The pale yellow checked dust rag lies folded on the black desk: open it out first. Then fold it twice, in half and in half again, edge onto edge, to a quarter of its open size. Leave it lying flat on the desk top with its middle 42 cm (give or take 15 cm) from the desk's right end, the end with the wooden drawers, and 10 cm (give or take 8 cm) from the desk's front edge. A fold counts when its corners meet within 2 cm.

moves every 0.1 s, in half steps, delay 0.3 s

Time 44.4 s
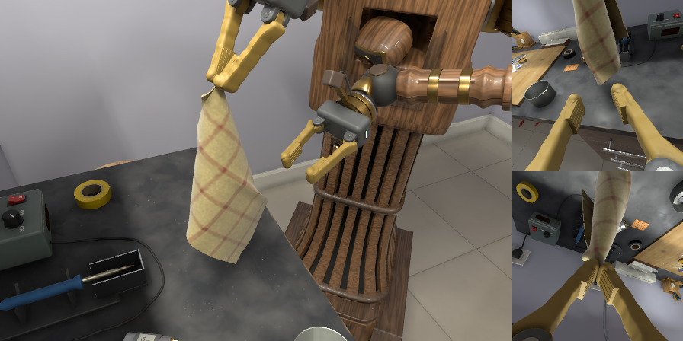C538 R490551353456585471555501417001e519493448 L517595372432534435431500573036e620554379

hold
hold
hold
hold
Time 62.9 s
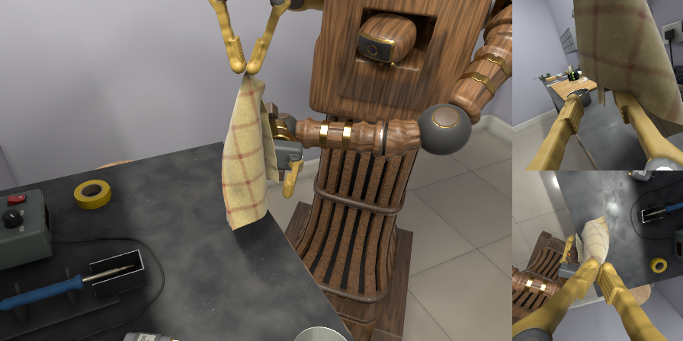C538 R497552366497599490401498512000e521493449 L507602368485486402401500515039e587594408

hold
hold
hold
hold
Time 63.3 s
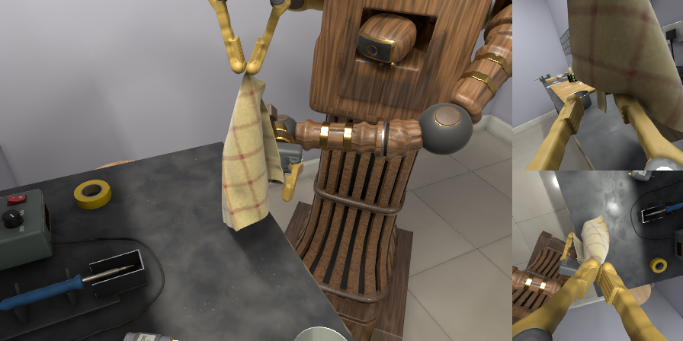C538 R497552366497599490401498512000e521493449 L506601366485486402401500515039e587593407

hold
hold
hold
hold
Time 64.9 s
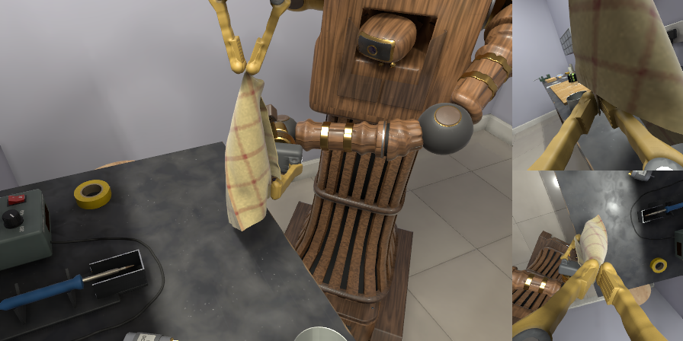C538 R497552366497599490401498512000e521493449 L506601365485486402401500515001e587593407

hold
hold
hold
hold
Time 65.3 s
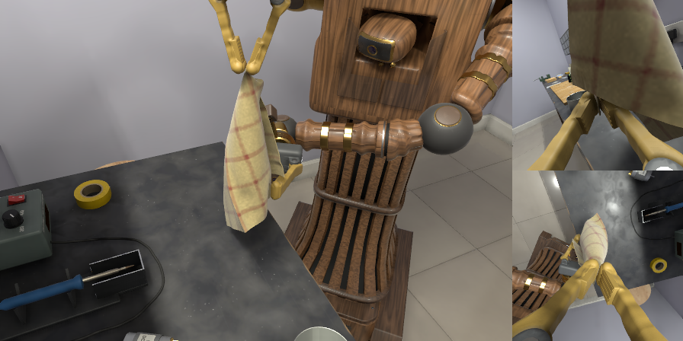C538 R497552366497599490401498512000e521493449 L506601365485486402401500515001e587593407

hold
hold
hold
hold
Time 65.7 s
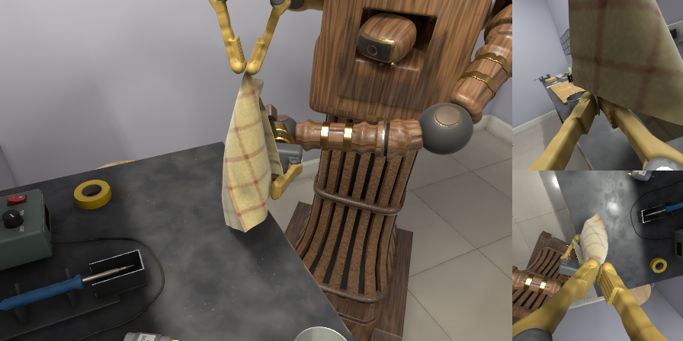C538 R497552366497599490401498512000e521493449 L506601365485486402401500515001e587593407

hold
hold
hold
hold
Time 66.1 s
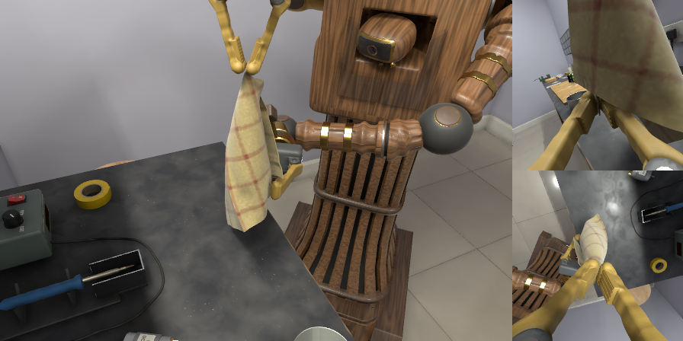C538 R497552366497599490401498512000e521493449 L506601365485486402401500515001e587593407

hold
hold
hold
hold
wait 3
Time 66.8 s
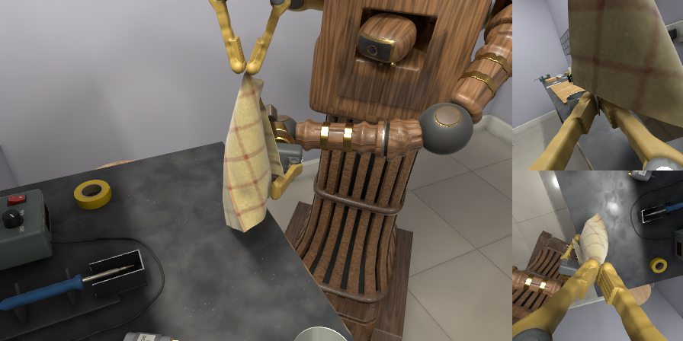C538 R497552366497599490401498512000e521493449 L506601365485486402401500515001e587593407

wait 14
R501502504499492501500e474528469
R500504503497484503500 L504496502501502499500
R497504500497476506500 L506496500503504497500
R496504498497468508500 L506496497506506497500
R495506494497462511500 L506494497507508496500
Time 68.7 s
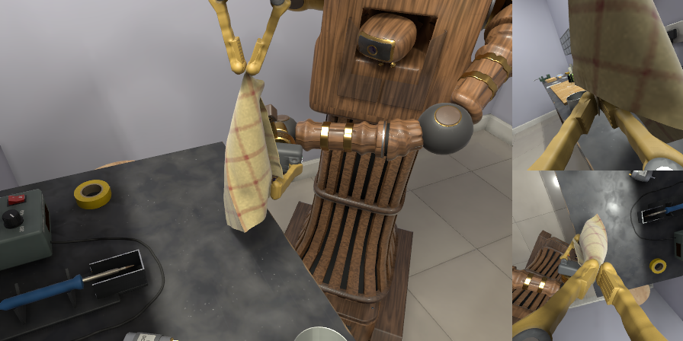C538 R497552366496599490400497509000e521493449 L506601365485486402401500515001e587593407

R490506493497460511500 L506494497507510493500
R488506490497458514500 L507492496509512492500
R486506488497458514500 L507492496509512492500
R485504487497458514500 L507490496510512493500
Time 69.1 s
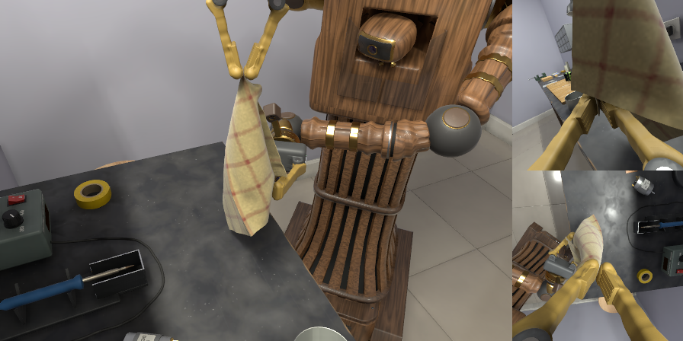C538 R496553365494599487401492490000e519492449 L507601364481490402402502519001e590593404

R483504488498458513500 L507490496509512492500e528498480
R482504487500458514500 L507488496510514490500
R484504485498458515500 L507488496510514490500
R482504484499458517500 L509488495512514492500
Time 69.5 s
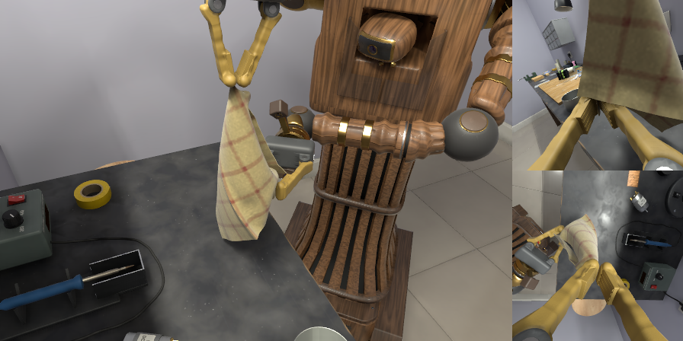C538 R493555362489598484408484465000e518493449 L508600363474497404404505526001e595591400

R482504484499458517500 L507488496513516491500
R478502482499458517500 L509486495513516491500
R478502482501458516500 L509484495512516489500
R478502482501458516500 L509484495512516489500
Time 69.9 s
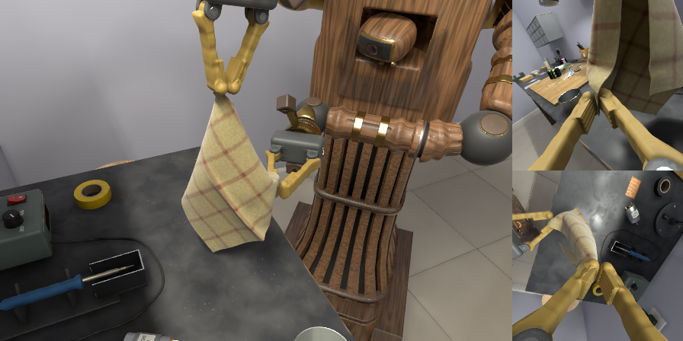C538 R490555358485597480421476443000e516494447 L509598362466505406407509535001e600590395

R478504482502460517500 L507486496515518489500
R479504481501460518500 L507484493515518489500
R479506481502460520500 L509482495515518489500
R479508481502460520500 L509482495513518488500
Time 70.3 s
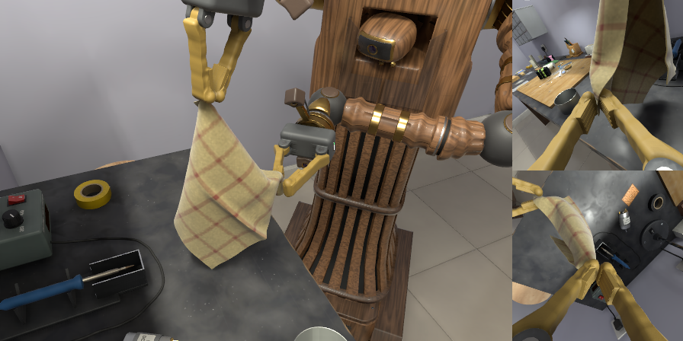C538 R485556354481595476441470425000e513496445 L511596361457515411411511545001e606587391

R479510481504460519500 L509482495513518488500
R479510481504460519500 L509482495515518489500
R481510482505460520500 L509482495515518489500
R484512482503460521500 L510480493516518488500
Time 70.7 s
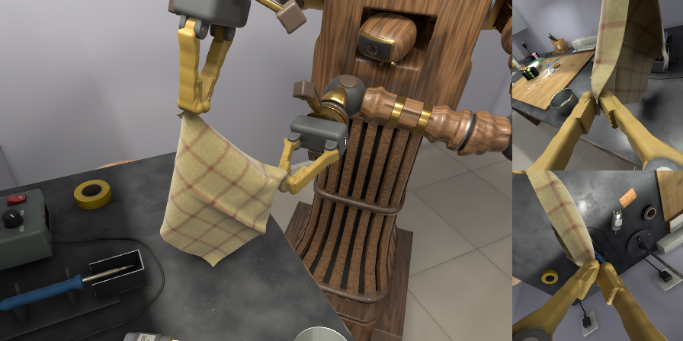C538 R481558349476593473468466412000e511500442 L512593359448527419418513556001e613582386

R485514481503460521500 L510480493516520488500
R486516483506462521500 L509478495516520488500
R485516484506462521500 L507480493516520488500
R488518484506462521500 L509478495516520488500
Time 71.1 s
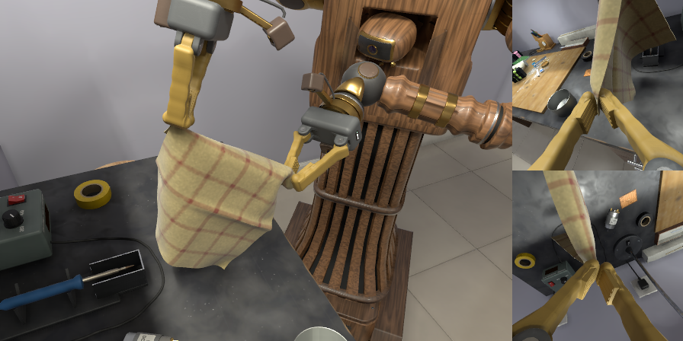C538 R477560344472591469495466406000e509504440 L513590357442538428426513566001e619576382

R488518484506462521500 L510478493516520488500
R491522484508462523500 L510478493516520485500
R493522484508462523500 L510476493516520485500
R496524487509462524500 L509476495517522486500
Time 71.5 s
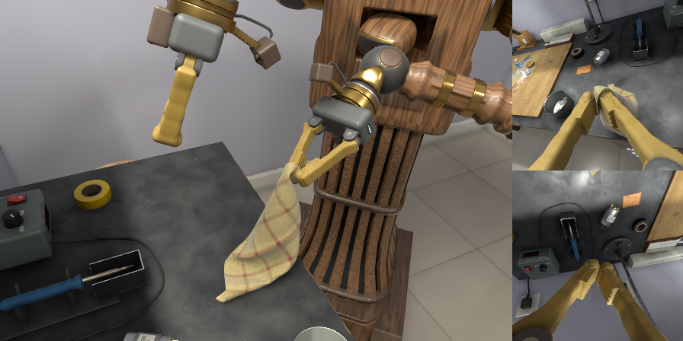C538 R475562341469589466518471406000e508506438 L515587356438548438435511575001e622572380

R498524489508462523500 L512476495517522486500
R500526489509464524500 L510474493517522486500e500476497
R503528489509464524500 L510474493517520486500
R506526492509466524500 L510476496517520486500
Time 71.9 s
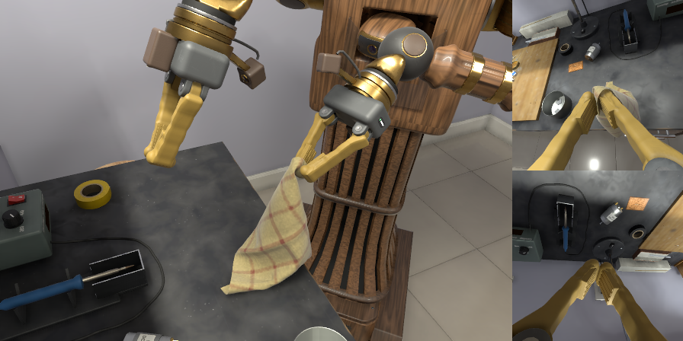C538 R473567336465586463543480412000e508510435 L516583354435559452445509583001e626564378

R507524493509468522500 L510474496515518489500
R509520497508474517500 L509480497513516491500
R507516499507480513500 L506484497509512492500
L504490502
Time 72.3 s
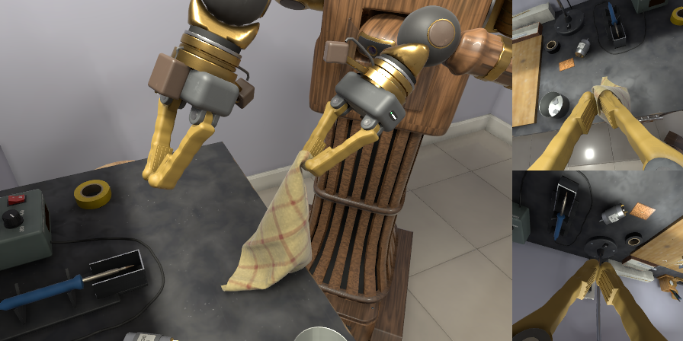C538 R473572333460583460565494424000e509514433 L518579352435569468458503591001e627558378

hold
R504500510499498501500
hold
hold
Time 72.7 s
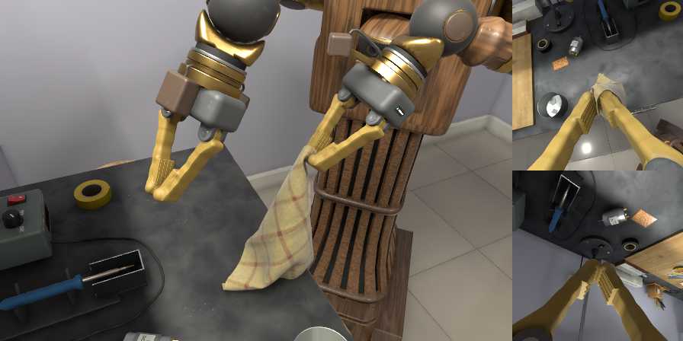C538 R474574331459582459571500430000e510515432 L519577352436573474463500593001e627556378

hold
hold
hold
hold
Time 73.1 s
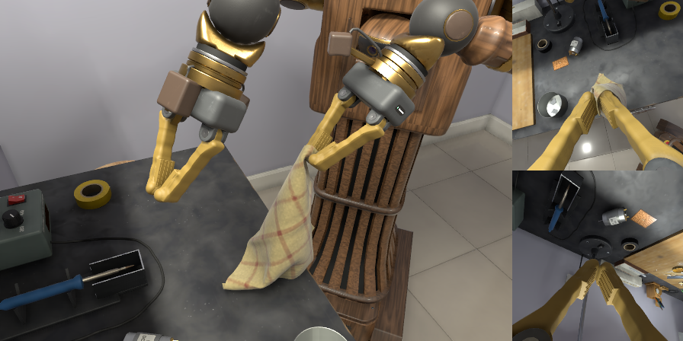C538 R474574332459581459572500430000e510515432 L519577352436573474463501593001e627556378

hold
hold
hold
hold
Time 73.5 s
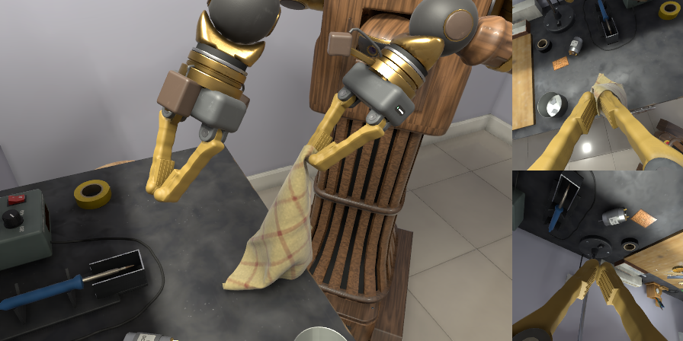C538 R474574332459581459572500430000e510515432 L519577352436573474463501593001e627556378

hold
hold
hold
hold
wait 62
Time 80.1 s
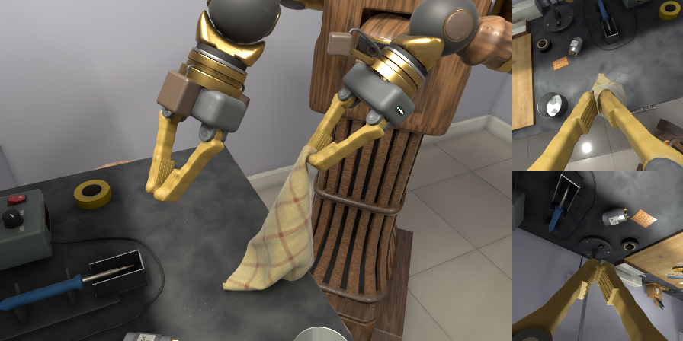C538 R474574332459581459571500430000e510515432 L519577352436573474463501593001e627556378

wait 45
R502500514497504494538 L500490503500498500500
R503504521493508487500 L497482503500496500500
R502508531487514477500 L497476503500490500500
R503512538485516470500e456504508 L497476503499486501500
R504514543483518464500e449500515 L499478501499480501500
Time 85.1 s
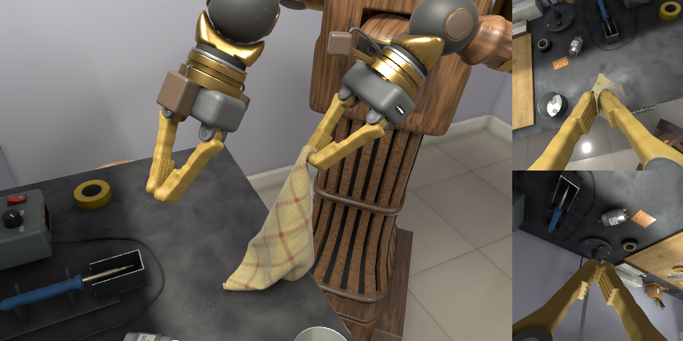C538 R474575333461582458570497429010e509514433 L518576351437573474462501593001e626555378

R504516545483520464500e447500517 L499480501499476501500
R504516545482522463500e450502517 L499480501499472501500
R506514544482520463500 L499478501499472501500
R504514543482520463500 L499478501499470501500
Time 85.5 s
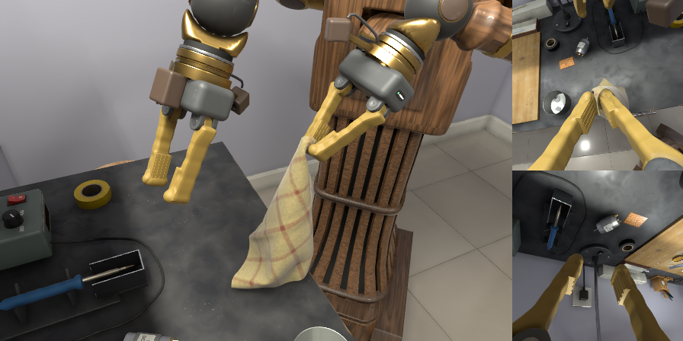C538 R474577338471584454561480423038e505508438 L518572351439572468454501589001e625553378

R503514544482520463500 L499478501499470501500
R503514544483520461500 L500480500499470501500
R503514544483520461500 L499480501497470500500
R503514544483520461500 L499478501497470500500
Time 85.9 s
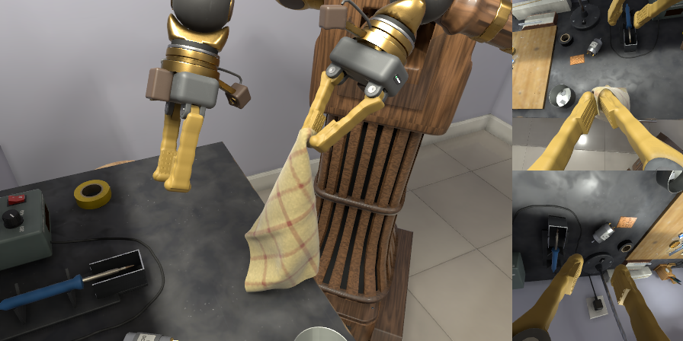C538 R474580345484584448544459420038e497503445 L517569351445572457439501579001e622549379

R503514544483522464500 L499478501499470501500
R501512542483522464500 L499478501499470501500
R503514541483520464500 L499480501499470501500e454496515
R503512541482520463500 L499480501499470501500
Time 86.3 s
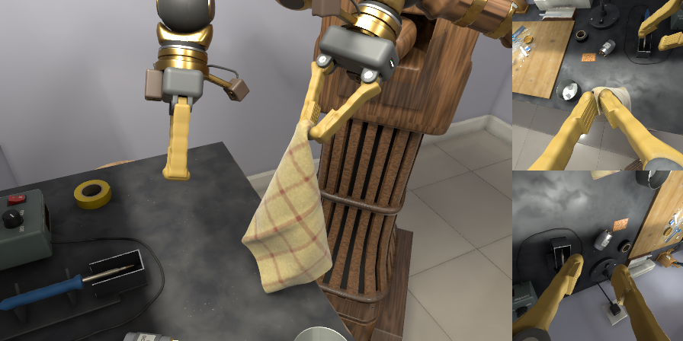C538 R474583352496580440522442421038e488500453 L517566350453571447426501567001e617545380

R506514541482520463500 L497478503499470501500
R509514539482520463500 L497478503499470501500
R510514537483520461500 L499480501497470500500
R511514536483520461500 L499480501497470500500
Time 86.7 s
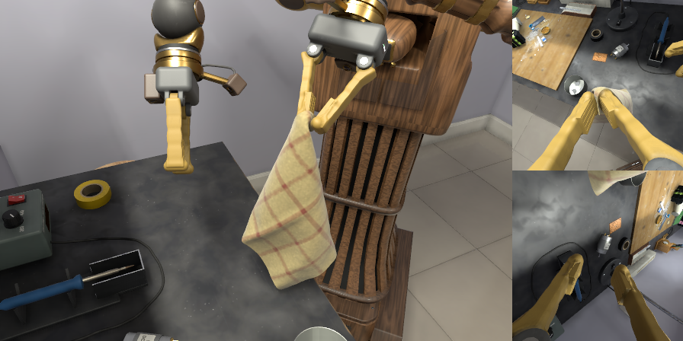C538 R474585359505573432498432427038e479501462 L516562350463570439415501552001e611542382

R514514536482520463500 L497480503499470501500
R520516533482520463500 L497480503499470501500
R520516530482520463500 L497480503499470501500
R523516528482520463500 L497480503499470501500
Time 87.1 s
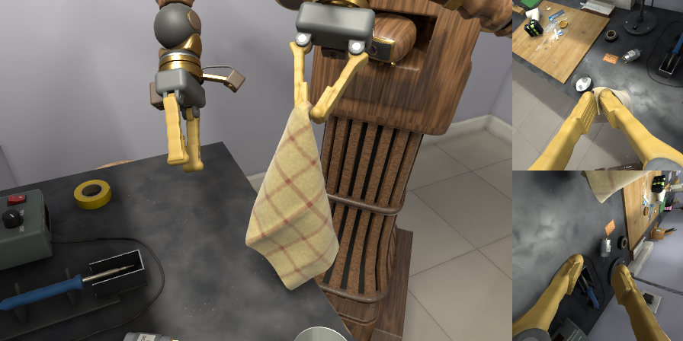C538 R476588365512563423472428437038e468506470 L516559349475569433407501536001e604539386

R526516528483520464500 L498480504499470501500
R532518525483520464500e460584504 L498482504499470501500
R535518522482522463500e465584500 L498484504499472501500
R538520520482520463500 L500484503499476501500
